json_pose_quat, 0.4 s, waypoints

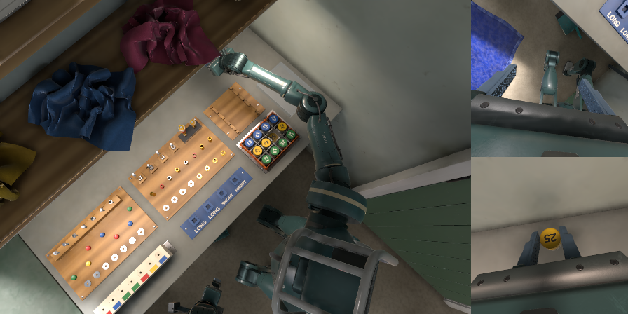R 640 -611 111, 67 -24 -70, -33 -94 0, 35. L 288 199 230, 0 -1 -100, 0 -100 1, 110. Base. Camera 292 -33 1239, 9 -21 -97, -93 -38 0
{"right": {"position": [0.640, -0.611, 0.111], "rotation": [0.067, 0.909, -0.154, 0.381], "gripper": 0.035}, "left": {"position": [0.288, 0.199, 0.230], "rotation": [0.003, 1.000, 0.000, -0.002], "gripper": 0.110}, "base": [0.000, 0.000, 0.000]}

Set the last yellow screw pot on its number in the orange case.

{"right": {"position": [0.499, -0.539, 0.111], "rotation": [0.008, 0.922, -0.019, 0.386], "gripper": 0.029}, "left": {"position": [0.288, 0.199, 0.231]}}
